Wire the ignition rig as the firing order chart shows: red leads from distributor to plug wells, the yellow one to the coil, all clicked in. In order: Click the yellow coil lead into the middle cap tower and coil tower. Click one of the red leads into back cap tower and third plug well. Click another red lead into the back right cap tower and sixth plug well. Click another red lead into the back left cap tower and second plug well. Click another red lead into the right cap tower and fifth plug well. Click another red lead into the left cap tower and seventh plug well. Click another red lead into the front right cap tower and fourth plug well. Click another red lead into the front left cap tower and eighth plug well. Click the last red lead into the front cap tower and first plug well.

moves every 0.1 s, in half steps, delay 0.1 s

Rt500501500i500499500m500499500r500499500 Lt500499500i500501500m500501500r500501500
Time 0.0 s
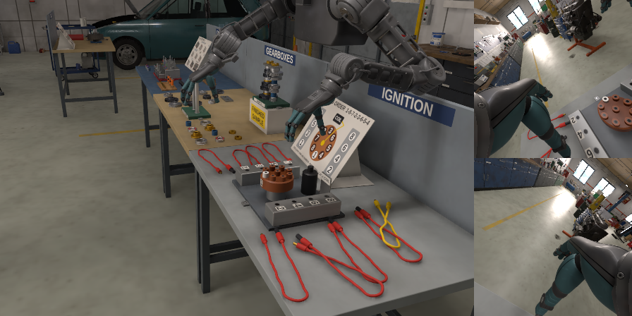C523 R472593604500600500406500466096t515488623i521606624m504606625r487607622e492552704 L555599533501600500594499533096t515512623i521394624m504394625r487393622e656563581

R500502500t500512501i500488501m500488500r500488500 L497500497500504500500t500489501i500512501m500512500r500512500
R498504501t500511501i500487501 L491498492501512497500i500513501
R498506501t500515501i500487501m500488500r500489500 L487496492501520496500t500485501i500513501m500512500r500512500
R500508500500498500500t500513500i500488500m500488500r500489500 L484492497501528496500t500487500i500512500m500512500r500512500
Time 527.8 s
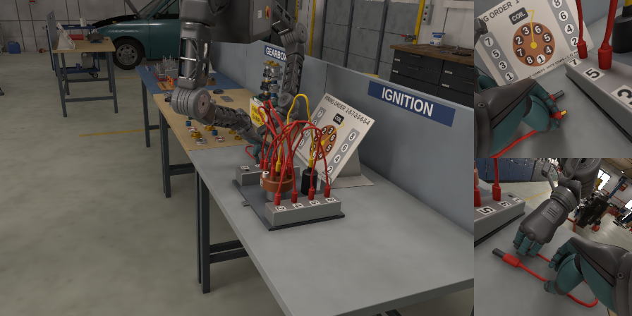C523 R537662660503599490404500473029t515525625i521568626m504568625r488569622e569549735 L532669634504599486404500473010t515467624i522442626m504441624r487446622e466584568

hold
hold
R501496496 L491480499
R505490490 L480460496e474492483
R508480468 L457450491
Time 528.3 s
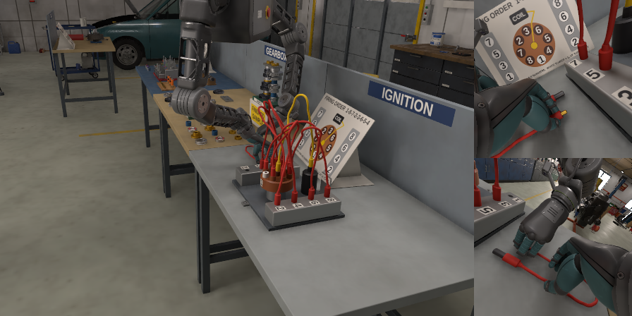C523 R537661660503599490404500473029t515525625i521568626m504568625r488569622e570549735 L531666635504599486404500473010t515467624i522442626m504441624r487446622e464584566

R512474448 L441452486
R514480428 L434468484
R512492422 L440484484
R508508434 L459498484
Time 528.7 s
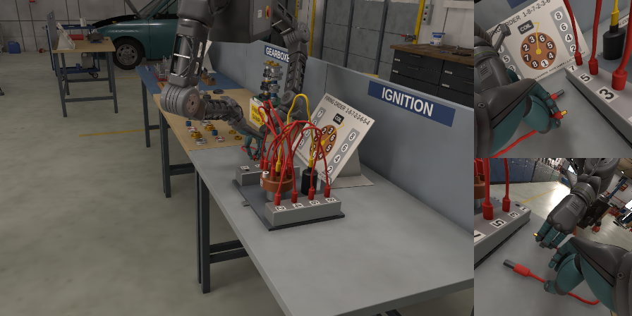C523 R540657649503599490404500473029t515525625i521568626m504568625r488569622e573550727 L520658632504599486404500473010t515467624i522442626m504441624r487446622e455581560

R505518452 L479504488
R503516476 L494504494
hold
hold
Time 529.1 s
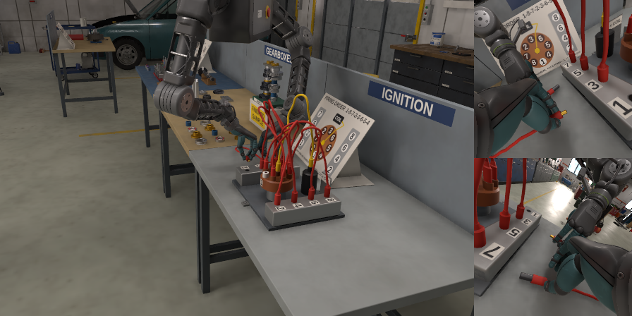C523 R541660640503599490404500473029t515525625i521568626m504568625r488569622e573553721 L515659630504599486404500473010t515467624i522442626m504441624r487446622e454580558

hold
hold
R502512499497488499500
R504522499496474499500e478516518
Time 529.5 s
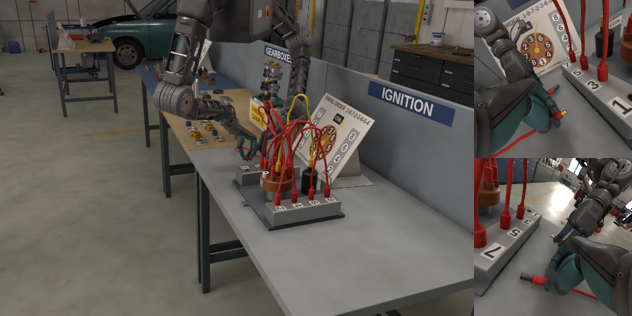C523 R541660640503599490404500471029t515525625i521568626m504568625r488569622e573553722 L515659630504599485404500473010t515467624i522442626m504441624r487446622e454580558

R506528498496466499500e475520521
R505526496495468497500
R506528494497480497500
R503530495
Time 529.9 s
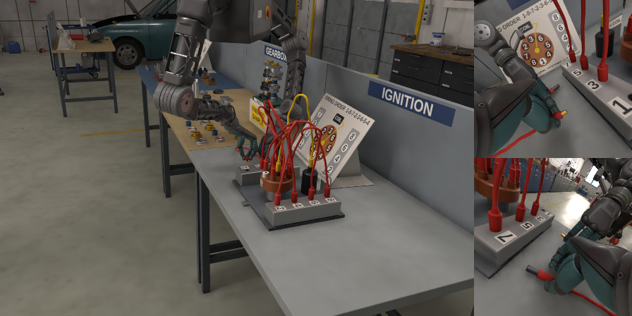C523 R542666640507599488412500452029t515525625i521568626m504568625r488569622e569557724 L515659630504599486404500473010t515467624i522442626m504441624r487446622e454580558

R501526496
R499518498
R502510499
hold
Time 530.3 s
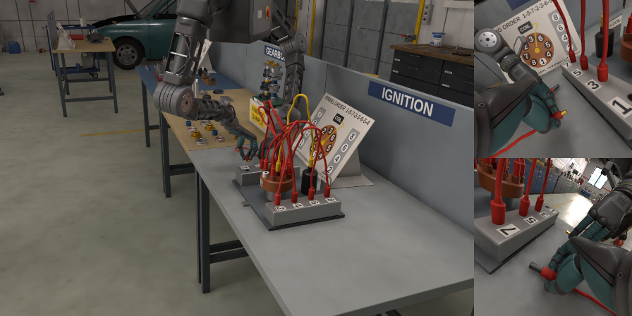C523 R542669639506599488413500452028t515525625i521568626m504567624r488569622e568559722 L515659630504599485404500473010t515467624i522442626m504441624r487446622e454580558

hold
Rt500505500i500494500m500498502r500495500
Rm500497501
Rt500506500i500493500r500495500
R505508503t500505500i500493500m500497501r500495500
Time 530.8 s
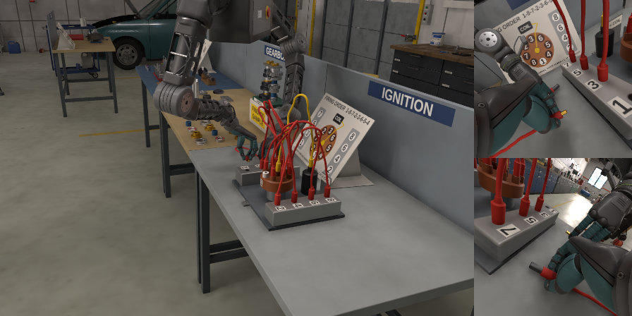C523 R542669639506599488413499452021t515529625i521563626m504565624r488565622e568559722 L515659630504599485404500473010t515467624i522442626m504441624r487446622e454580558

Rt501505500i500494500m500497501r500495500
Rt501500500i500498499m500497501r500495500
Rm500497501r500495500
R504506505m500497501r500495500 L502498499
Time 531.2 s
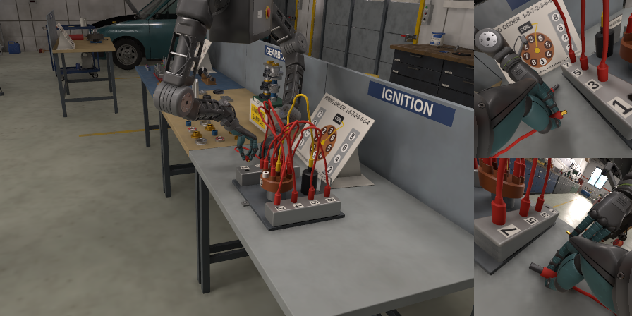C523 R542669639506599488413500451017t514530625i521560626m504562624r488559622e568559722 L515659630504599486404500473010t515467624i522442626m504441624r487446622e454580558

R503486510m500497501r500495500 L501490496501502496500
R501462515498500501500m500497501r500495500 L499480492504504492500
R496442512494498508500t500508498i499497499m500500499r500500499 L496474487508506487500
R490436508489496516500t501517495i499492497m500498498r500501500 L494470481511508482500
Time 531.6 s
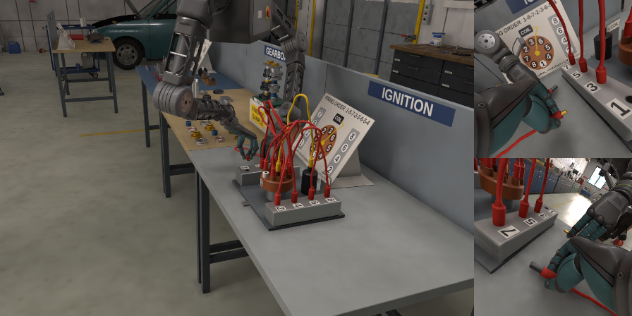C523 R542664641506599487413499451016t515528625i521560625m504559626r487554622e569555727 L516656629507599487403504475010t515467624i522442626m504441624r487446622e452579556

R488442502485492526500t502525492i499487496m500496498 L492470475514508479500
R487452498483490533500t502525492m500495498 L491472473514508479500
R485462494482490535500t502523492 L493476471515508480500
R484468490481490538500t502522492i499486495m500494498r500498499 L491478471515508482500
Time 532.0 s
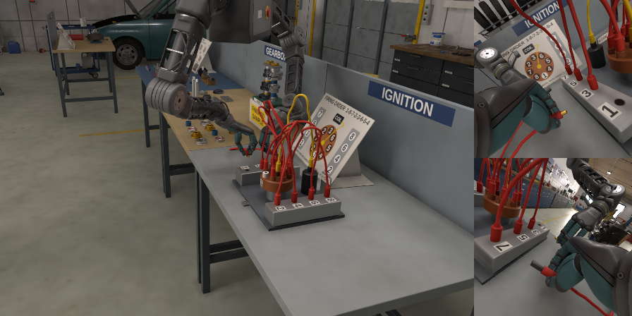C523 R539653640489597477418478448010t515535624i521560626m504560625r487556622e565554735 L515650624521598496404519481010t515466624i522442626m504440624r487446622e448574548

R484472489483490537500i499485495 L493478471515508482500
R485476486485490538500 L492480469513508483500
R484480484487490538500 L492480469515508482500
R482482483488490540500t502522492m501494498r500497500 L492482469516508484500
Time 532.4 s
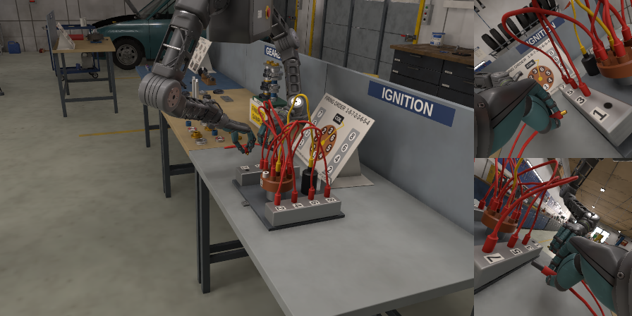C523 R535647637464586464433449446009t515535624i520559626m504559625r487556622e560558736 L513645618534594506406534490010t515466624i522442626m504440625r487447622e445570542

R481484481490488541500 L491482467516508484500
R481488481492488540500e472530484 L493482466516508484500
R481490479496488539500t502522491i500484494m500493497e471530482 L492484469518508486500
R479490480496488539500 L493484466518508486500
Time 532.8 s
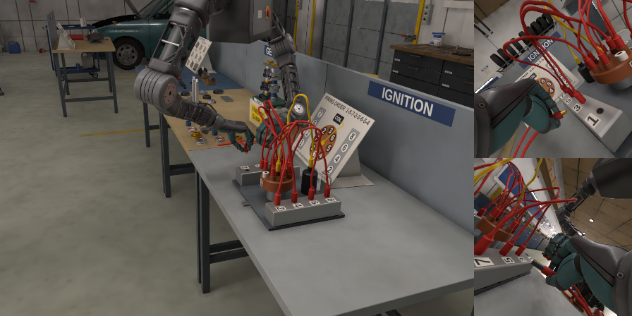C523 R531644634447573456452432445009t515536624i520560626m504559625r487555623e554564733 L512642613542589514410543499010t515466624i522442626m504441624r487447622e444565535

R480490477498488539500 L493484466519508487500
R479492480499488540500 L495484466519508487500
R479494475500486540500 L493486466519508487500
R477496476502486539500 L493486466519508487500
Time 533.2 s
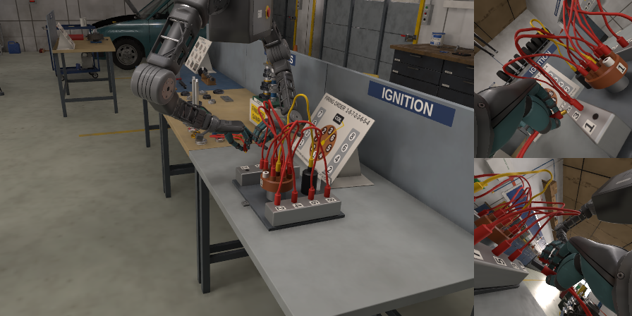C523 R526641629433555450477421443008t515536624i521559626m504559625r487555623e550570729 L511638607551583524414550510010t515466624i522442626m504441624r487447621e444561530

R477496476504486539500 L493486466520508489500
R477496476504484539500 L497486465520508489500
R477496476505482536500 L498488467522510489500
R477498476507482535500 L495488466522510491500
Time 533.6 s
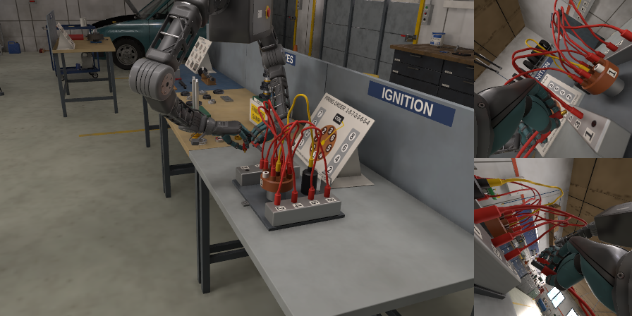C523 R521639624426537444506420440008t516536624i521559626m504559625r487555623e544574725 L510635600559575532419555522010t515466624i522442626m504441624r487448621e444557525

R477498476507482535500 L496488468523508493500
R477500474508482537500 L497488465521508493500
R477500474510480537500 L498488467521510493500
R477500476511478534500 L498490467523510493500
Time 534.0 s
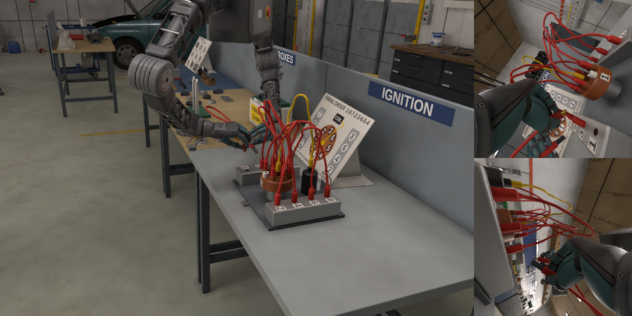C523 R517638618426521436533428438008t516536624i521559626m504559625r487555623e537577724 L510632593565566539424554535010t515466624i522442626m504441624r487448621e445553522

R477498476512476532500e450510508 L500490466523510493500
R477500476512476532500e448510509 L498492467523510494500
R477500476512476532500e447508507 L498492469523512494500
R477500476512474530500 L500492468522512495500
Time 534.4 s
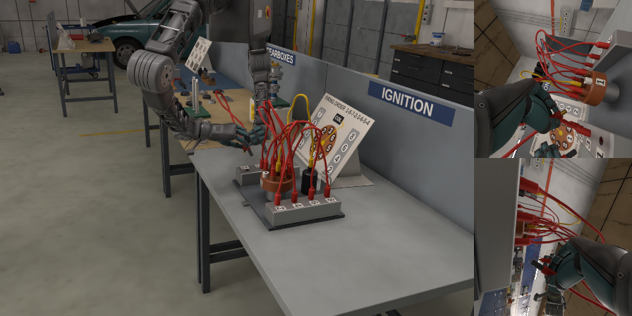C523 R513638613433510426557444440008t516536624i521559626m504559625r487555623e527579725 L510629587570556545429550549010t515466624i522442626m504440624r487448621e445551519

R480500477514472529500 L503492470522512497500
R479500475513472527500 L502492468524512496500
R482500476513472527500 L505492469524512496500
R480498477513470525500 L507494468523514499500
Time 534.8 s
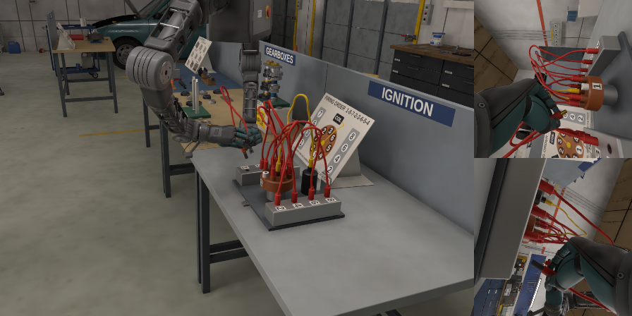C523 R509638608446505416577463449008t516536624i521559626m504559625r487555623e516580726 L510627581575546547435543562010t515466624i522442626m504440624r487448621e445548517

R482500476514468525500 L507494470525514498500
R482500476514468523500 L507496470525514498500
R484500476513466521500 L508496468525516500500
R486498475513466519500 L511498469525518500500
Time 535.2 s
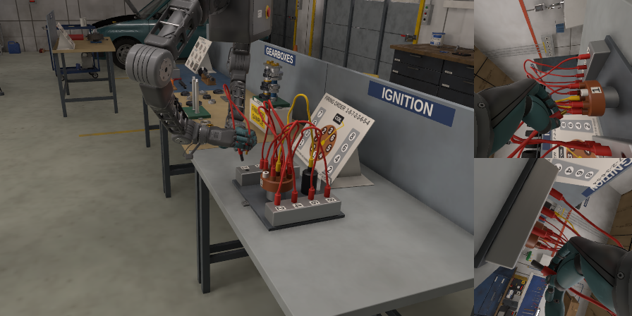C523 R507638602465505407592482465008t516536624i521559626m504559625r487555623e500579725 L512626574580537547441532574010t515466624i522442626m504440624r487447621e445546516

R488498477513464519500 L514498472526518502500
R493500477512464517500 L518502473526518502500
R499500477511470513500 L526502470528520503500
R508500479508480510500 L531506471530524503500
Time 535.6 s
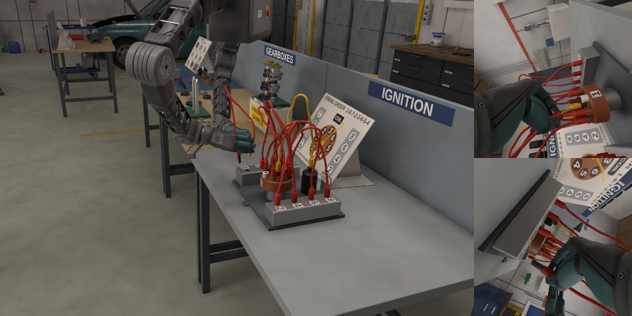C523 R506638598488510401599497487008t516536624i521559626m504558625r487555623e483576718 L515626568585530543451516586010t515466624i522442626m504440624r487447622e446545515

R520498485504488505500e491502484 L541510476528524503500
R529498493e518510498 L545514483527522504500
R535496499e532512508 L547516489518516505500
R537496503 L542516495511510503500
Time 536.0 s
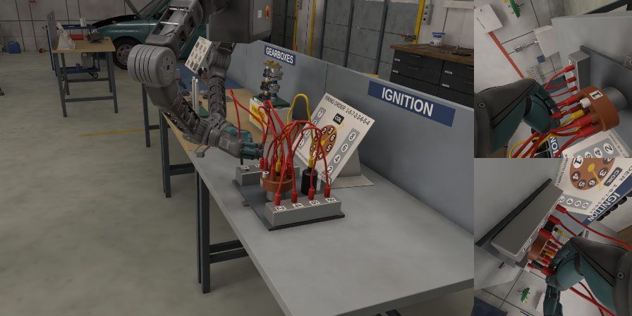C523 R510638595494512401600500494008t516536624i521559626m504558625r487555623e484577717 L523627563591524534465498594010t515466624i522442626m504441624r487447622e448548516

R522498503 L527512498
R509498501
hold
L500500500
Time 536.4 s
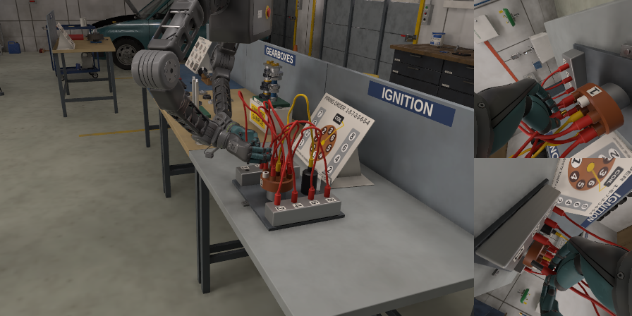C523 R514637595494512401600500494008t516536624i521559626m504558625r487555623e486578718 L528629563591524532468494595010t515466624i522442626m504441624r487447622e449549516

hold
hold
hold
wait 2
R503510501501500504500 L502512499
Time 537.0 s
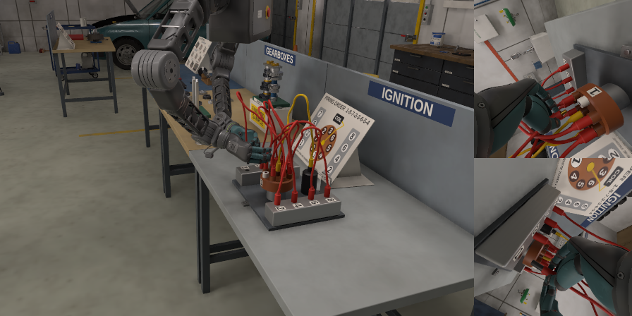C523 R514637595494512401600500494008t516536624i521559626m504558625r487555623e486578718 L528629563591524532468495595010t515466624i522442626m504441624r487447622e449550516

R503518503501500508500 L504524499
R505522503501500508500 L504530499
R503520503501500508500 L502528499
R503516501 L500520500
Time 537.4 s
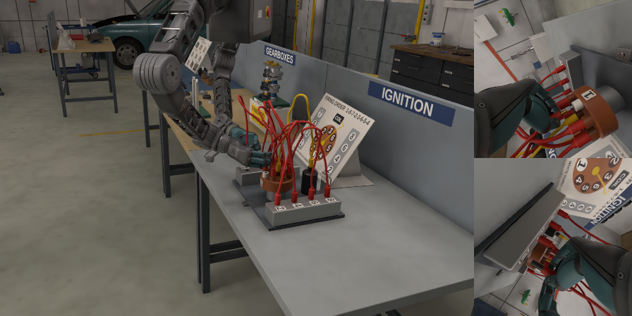C523 R514641596493512401600505494009t516535624i521560626m504559625r487555623e487578717 L529634563591524532468495595010t515466624i522442626m504441624r487447622e450553519

R500512500 L500512500
L502506499
hold
hold
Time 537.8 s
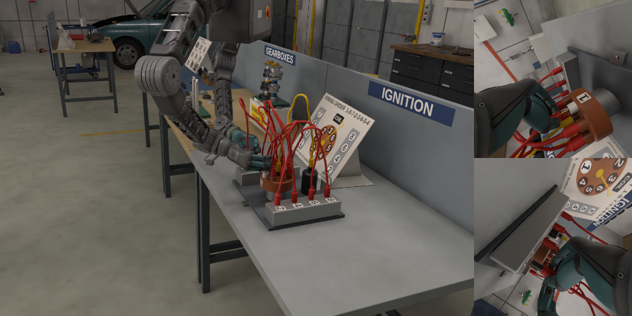C523 R514642596493512401600506494012t516533624i521560626m504559625r487554623e488579716 L529636563591524532468495595010t515466624i522442626m504441624r487447622e450554519

L500500500
hold
hold
R500504500 L497502499
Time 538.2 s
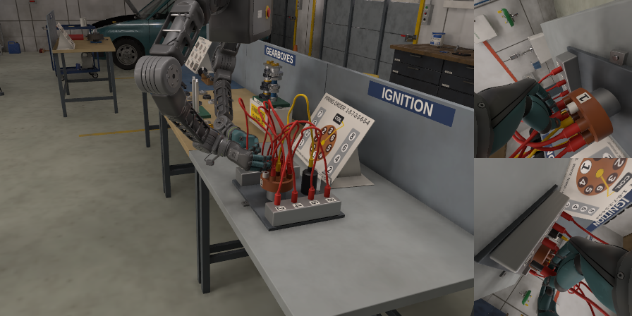C523 R514642596493512401600506494013t516533625i521561626m504560626r487554623e488579716 L529636563591524532468495595010t515466624i522442626m504441624r487447622e450554519

R500506500 L496504499
R500508500 L496508501
R500508500 L498510501
R502510499 L500510500
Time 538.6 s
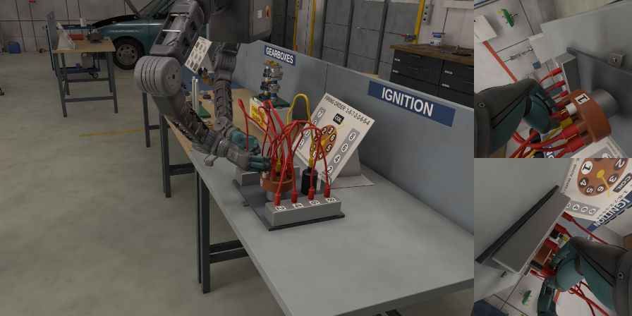C523 R514644596493512401600506494013t516533625i521561626m504560626r487554623e489579716 L528638563591524532468495595010t515466624i522442626m504441624r487447622e450554520

R502508499 L502508499
R500506500 L500506500
Lt503476491r501504498
hold
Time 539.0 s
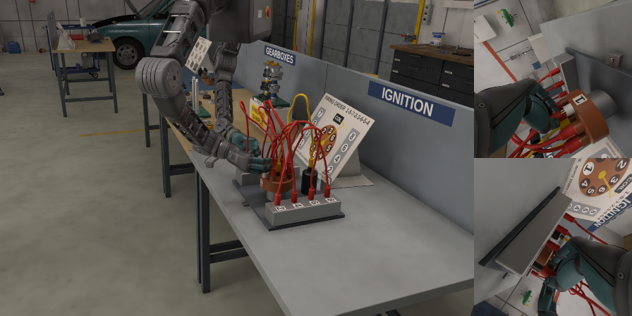C523 R514645596493512401600506494013t516533625i521561626m504560626r487554623e489580715 L528638563592524532468495595010t514466624i522442626m504441624r487446622e450555520

hold
R502502499501500504500t502530488i499480492m501491496 L494506500499500498500t504472489i498519493m500507498
R503506497502500506500t503537483i499476490m501489495 L491510499498500494500t505465484i498523490m500509497r501505498
R502516499t504538482m501488495 L492516501t505464482i498524489m501509496
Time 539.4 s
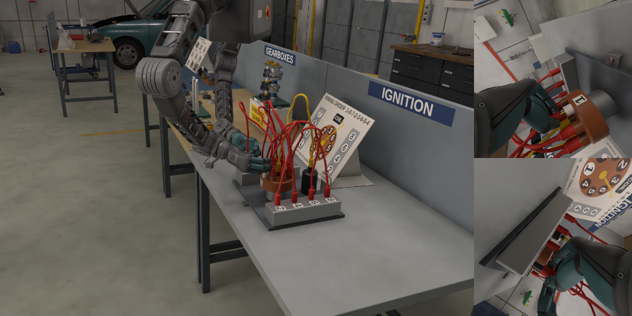C523 R515646596493513401599508494013t516533625i520561626m504560626r487554623e489580715 L528639563592522532468496595009t514466624i521442626m504441625r488446622e450556521

R500526500i500475490 L492520501t506463482i499525489m501510496
R501528502 L494522500
R501528504r501498499 L494522502r500504498
R499526504i500475489r501497499 L492524502t507462482i500525489
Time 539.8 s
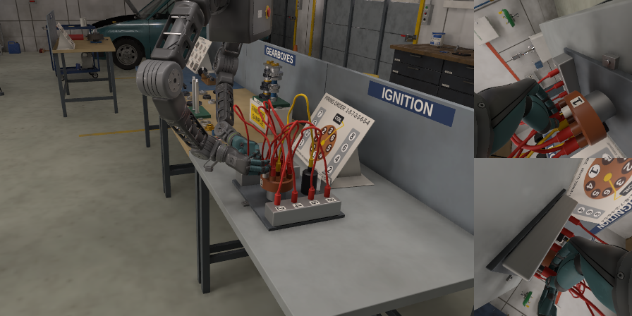C523 R515649595493512401600508494012t514533625i520560626m504560626r487555623e491581712 L528640563593520532468497595009t511466624i519443626m504441625r488447621e450557523

R497528505 L492524502
R497528505t507539481m501487494 L493524504
R496530506 Li499526488m501511495
hold
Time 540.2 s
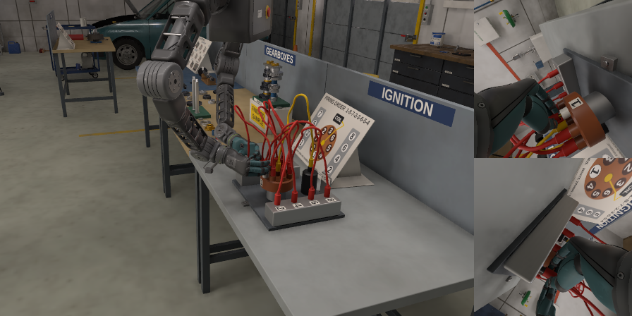C523 R515650595494510401600507494012t511532624i521559626m504559626r487554623e492581711 L527641562593519532468497595009t508466624i521443627m504441625r487446622e450558523

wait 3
R497526505
R497528503
R497530503
R497532503
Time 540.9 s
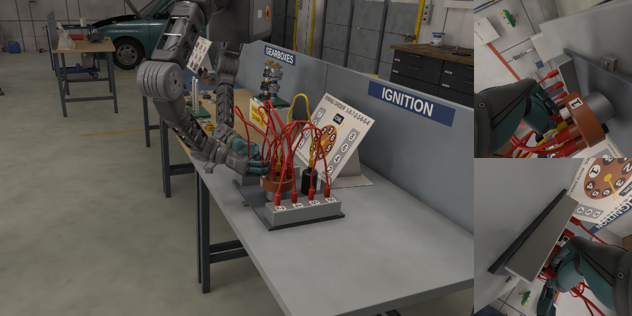C523 R515650595494511401600506495012t510532624i521559626m503559626r487554623e492581711 L527641562593519532468497595008t508466624i521443627m504441625r487446622e450558523

R497532503
hold
hold
R494524502 L500516506
R492516501 L503510510
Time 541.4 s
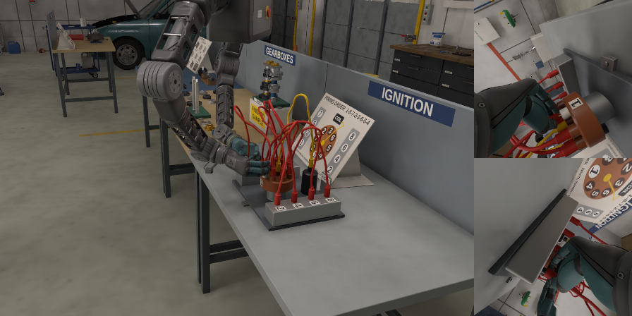C523 R515650595494511401600505495012t509532624i521559626m503559626r487554623e492581711 L527641562593519532468497595008t508466624i521443627m504441625r486446622e450558523

R487516500 L502510512
R485518501 L499512515e494508513
R485520505 L494514515
R485520511 L489514512
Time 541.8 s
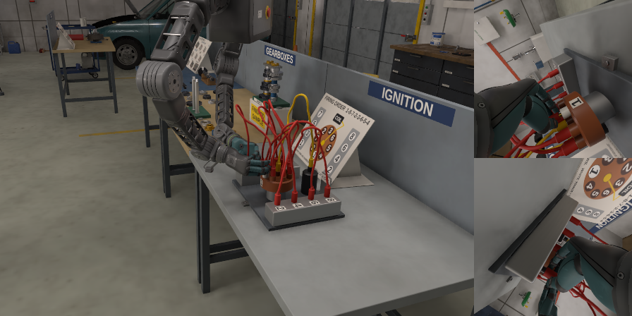C523 R515650595494511401600506495012t510532624i522560626m504559626r488554623e491581711 L528641563593520532468498595009t509466624i521443627m505441625r487446622e449558523

R488520514 L488516508
R492520515 L487516504
R496518514 L490516501
R501514510 L493516498
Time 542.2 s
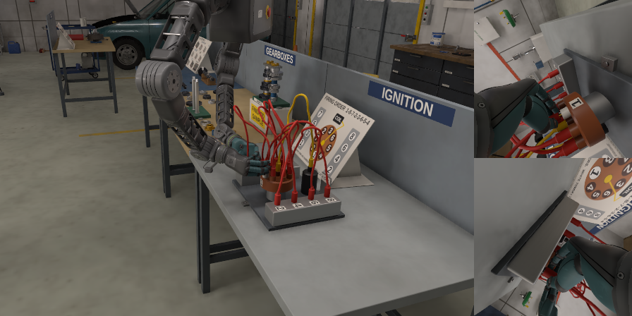C523 R515651596494512401600507494013t512532624i522560627m504559626r488554623e492581712 L527641562593520532468497595009t509466624i521443627m505441625r487445622e449557523

R502514508 L497516497
R503514503 L502516499
R502516499 L503516503
R499514496 L506516504
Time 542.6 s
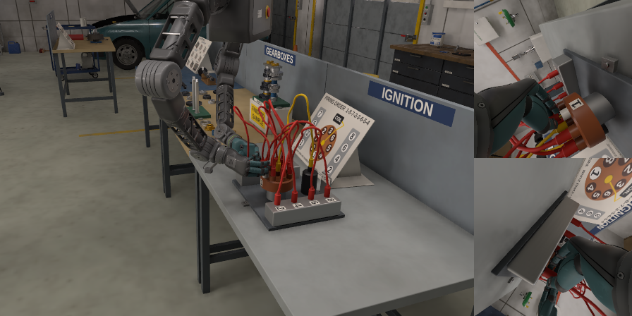C523 R515651595494512401600507495012t512532624i522560627m504559626r488554623e492581711 L527641562592520532468497595008t508467624i521444627m505442625r487446622e449557523

R497514497 L504516507
R494512500 L501516510
R494512502 L499518509
R496512506 L498518507
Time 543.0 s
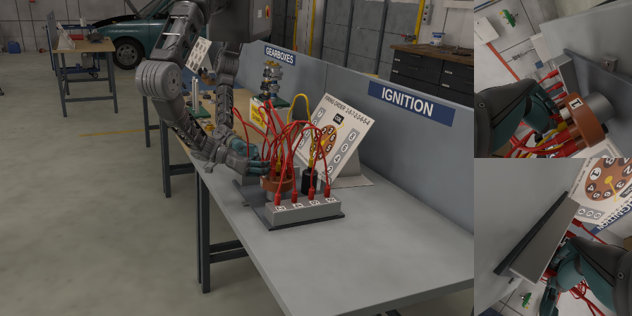C523 R515651595495512401600507495013t512532624i522560627m504559626r488554623e492581710 L527641562593520532468497595008t508466624i521444627m505442625r487445622e449558523

hold
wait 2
R497506503
R499502503
R501498502
